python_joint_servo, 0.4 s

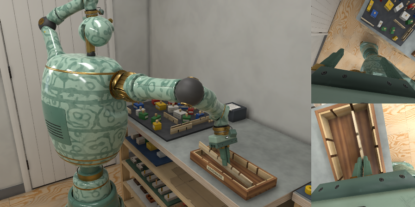R joints 51 107 -74 115 96 -82 150, 248 -593 55, -12 -29 -95, -94 33 1, 5. L joints 169 51 -106 110 -94 142 -172, 286 240 485, 10 0 -100, 0 -100 0, 110. Torso joints 334. Base. Camera -697 -1019 680, 72 61 -34, 64 -76 -1
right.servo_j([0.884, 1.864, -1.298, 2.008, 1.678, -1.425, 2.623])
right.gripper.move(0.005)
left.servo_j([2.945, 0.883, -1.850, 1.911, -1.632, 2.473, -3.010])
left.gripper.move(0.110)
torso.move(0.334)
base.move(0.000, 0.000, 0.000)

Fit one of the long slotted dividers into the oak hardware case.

right.servo_j([0.881, 1.861, -1.297, 2.012, 1.670, -1.432, 2.637])
right.gripper.move(0.020)
